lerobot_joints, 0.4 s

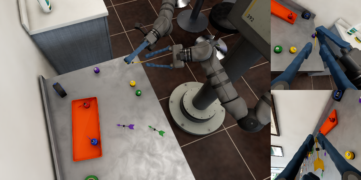R joints 22 49 -43 119 -4 -39 -41, 624 -187 168, 94 32 -15, 2 -47 -88, 10. L joints 46 14 -75 115 15 -80 -69, 539 -142 169, 80 -49 -34, -32 -84 44, 22. Camera 828 273 884, -21 -38 -90, -89 45 1
{"right_j1.pos": 22.2, "right_j2.pos": 49.3, "right_j3.pos": -43.3, "right_j4.pos": 118.8, "right_j5.pos": -3.8, "right_j6.pos": -39.4, "right_j7.pos": -41.3, "right_grip.pos": 8, "left_j1.pos": 46.4, "left_j2.pos": 14.2, "left_j3.pos": -75.1, "left_j4.pos": 115.1, "left_j5.pos": 15.4, "left_j6.pos": -80.5, "left_j7.pos": -69.0, "left_grip.pos": 18}

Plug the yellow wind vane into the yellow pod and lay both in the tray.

{"right_j1.pos": 22.1, "right_j2.pos": 49.3, "right_j3.pos": -43.3, "right_j4.pos": 118.8, "right_j5.pos": -3.9, "right_j6.pos": -39.3, "right_j7.pos": -41.3, "right_grip.pos": 6, "left_j1.pos": 47.6, "left_j2.pos": 12.8, "left_j3.pos": -75.0, "left_j4.pos": 109.5, "left_j5.pos": 14.8, "left_j6.pos": -75.2, "left_j7.pos": -69.0, "left_grip.pos": 18}
